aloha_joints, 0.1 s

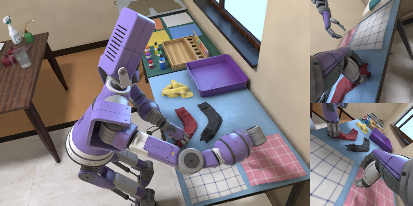R joints 93 25 -58 55 96 -83 -78, 585 -109 854, 0 0 -100, -17 99 0, 48, tips 15 15 124, 21 78 126, 4 79 125, -12 79 122. L joints 32 28 -61 136 -15 -86 29, 320 28 776, 16 18 -97, -86 52 -4, 37, tips 14 -21 124, 21 -72 125, 4 -73 125, -12 -71 122. Torso joints 405. Base. Camera 302 -881 1876, -6 75 -66, 99 -3 -13
[0.562, 0.488, -1.057, 2.378, -0.260, -1.508, 0.507, 0.38, 0.014, -0.021, 0.124, 0.021, -0.072, 0.125, 0.004, -0.073, 0.125, -0.012, -0.071, 0.122, 1.616, 0.431, -1.020, 0.961, 1.671, -1.455, -1.358, 0.50, 0.015, 0.015, 0.124, 0.021, 0.078, 0.126, 0.004, 0.079, 0.125, -0.012, 0.079, 0.122, 0.405, 0.000, 0.000, 0.000]

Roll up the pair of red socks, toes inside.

[0.560, 0.494, -1.058, 2.374, -0.265, -1.495, 0.510, 0.23, 0.016, -0.033, 0.122, 0.021, -0.066, 0.124, 0.004, -0.071, 0.124, -0.012, -0.068, 0.122, 1.617, 0.430, -1.020, 0.960, 1.671, -1.455, -1.359, 0.50, 0.015, 0.015, 0.124, 0.021, 0.078, 0.126, 0.004, 0.079, 0.125, -0.012, 0.079, 0.122, 0.405, 0.000, 0.000, 0.000]
